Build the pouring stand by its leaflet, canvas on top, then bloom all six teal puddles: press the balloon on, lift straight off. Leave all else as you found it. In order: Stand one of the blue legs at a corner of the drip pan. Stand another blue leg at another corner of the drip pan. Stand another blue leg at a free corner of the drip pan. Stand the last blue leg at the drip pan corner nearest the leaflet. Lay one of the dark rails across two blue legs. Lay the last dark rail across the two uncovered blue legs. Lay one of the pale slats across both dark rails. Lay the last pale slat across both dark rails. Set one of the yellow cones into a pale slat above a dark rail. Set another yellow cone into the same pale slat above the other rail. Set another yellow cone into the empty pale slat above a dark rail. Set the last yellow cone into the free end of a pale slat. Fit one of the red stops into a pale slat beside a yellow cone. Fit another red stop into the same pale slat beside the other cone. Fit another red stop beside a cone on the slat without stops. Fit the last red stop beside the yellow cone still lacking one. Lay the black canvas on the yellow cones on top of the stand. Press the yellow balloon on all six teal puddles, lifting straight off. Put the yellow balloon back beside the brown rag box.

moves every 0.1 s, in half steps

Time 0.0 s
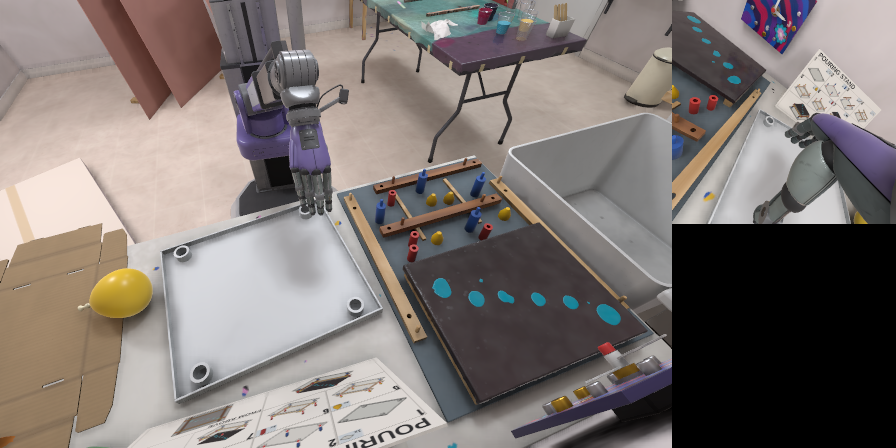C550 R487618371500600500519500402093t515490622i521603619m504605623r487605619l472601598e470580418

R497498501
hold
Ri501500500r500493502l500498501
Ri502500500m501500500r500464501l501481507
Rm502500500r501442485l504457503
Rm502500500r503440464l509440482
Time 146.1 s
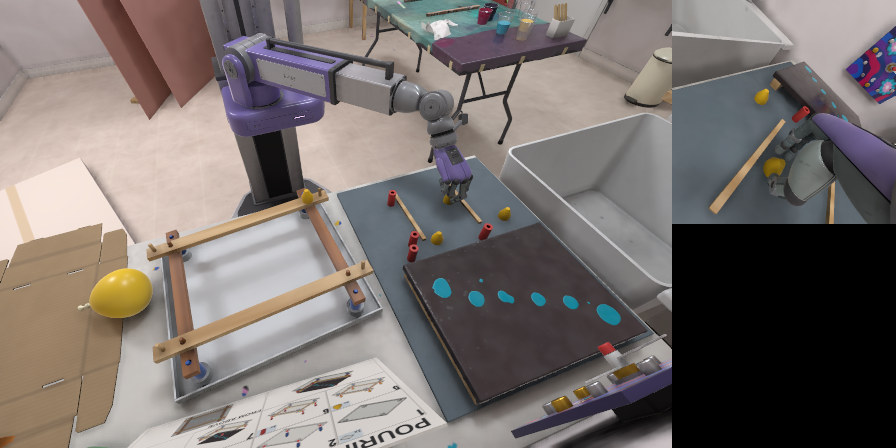C550 R571653400500600500543500410025t515527622i524567623m507566623r492531578l482532570e535604438

R498514499t500503500i500496500m500496500
R498508499t500501499
Rt501506497i499496499m499495498r500499497l501500498
Rt501508497r500499496l501499497
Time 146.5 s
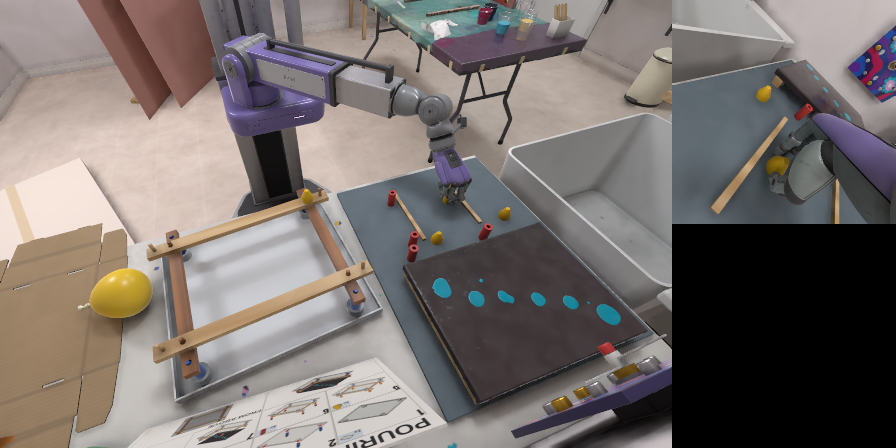C550 R571655400500600500543500410021t515528622i524564623m507564623r492531578l482532570e535606438

Rt501511497i499496499m500493498r500499496l501499496
R497500501t501512497i499495499r500499496l501499496
R496490500t501513497m500493498r500499496l501499496
R492476498t501514496i499494499m499492497r500499496l501500496
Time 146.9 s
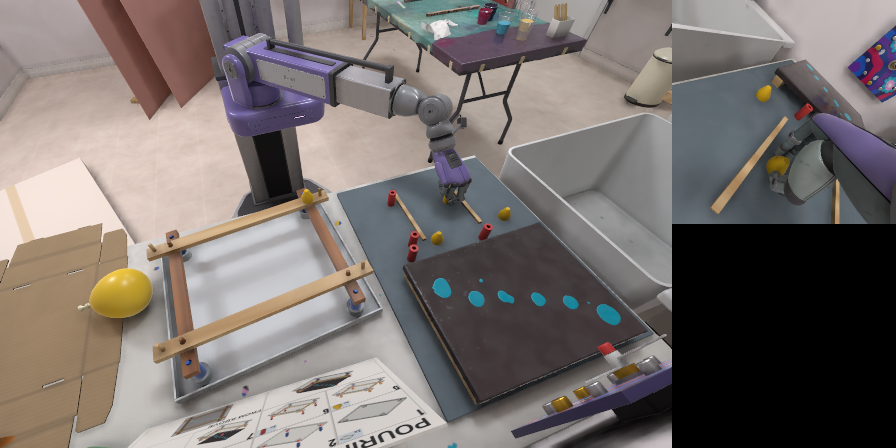C550 R571655400500600500543500410020t515529622i524563623m507564623r492530573l483531565e535605438

R474458495t501515496i499493499m499491497r500499496l501500497
R454446490500498500500t500513497i499494499r500499496l501500497
R429442483t500513496r500499496l501500497
R412446477500498500500t500514496i499494499m500492497r500499496l501500497
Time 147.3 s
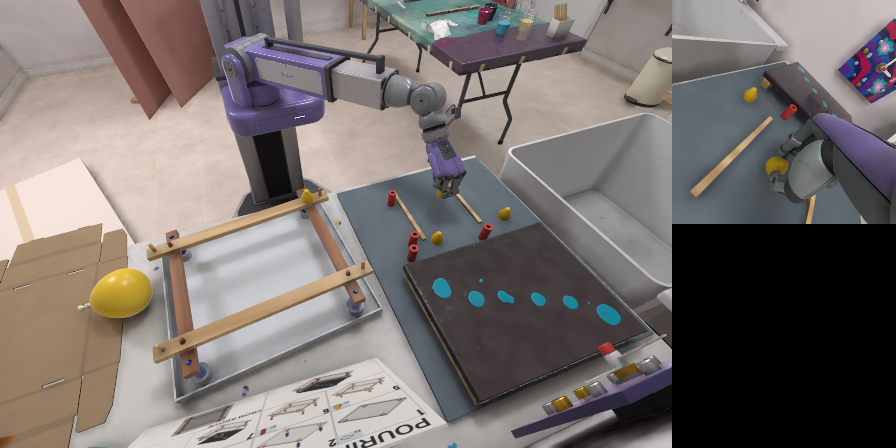C550 R563646398500600500544500410018t515529622i523562623m506563623r492529569l483531560e527598436

R398452473500498500500r500500496l500500497
R392460472
R390464471500498500500t501516495m500491497r500500497
R390468471500496500500r500500497
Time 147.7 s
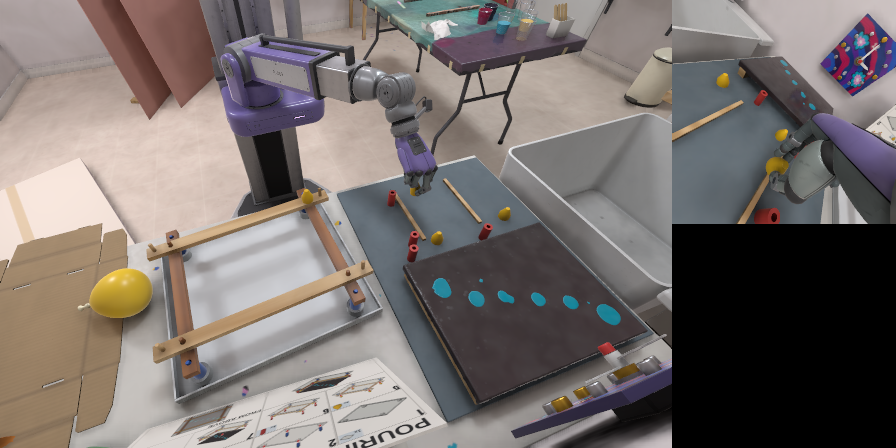C550 R542638392501600500545500411018t515529622i523561623m506563623r492528565l483531557e508591432

R390472471
R388476470499498502500t501514495
R386476470499498502500t500513496i500496499m499492497
R386478470t500512496i500497499m499493497
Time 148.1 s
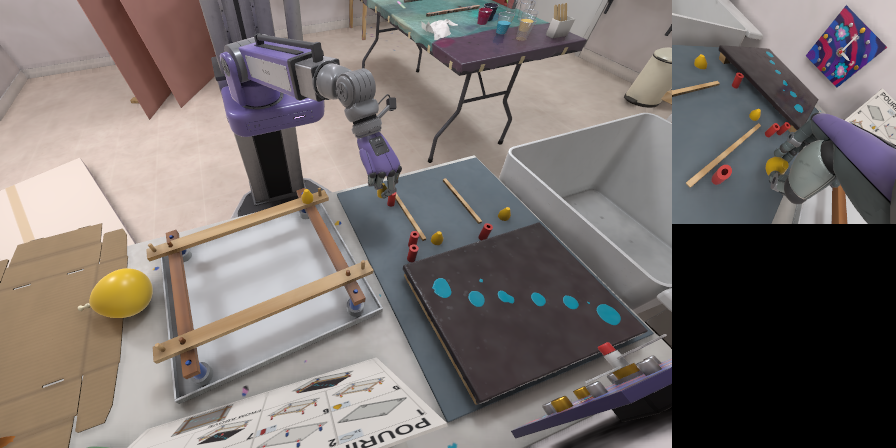C550 R523633386500600500547500412018t515529622i523561623m507563623r492528564l483531557e489587428

R386480470500498500500t500511497
R386480470
R388482470499498502500
R387482472499498502500
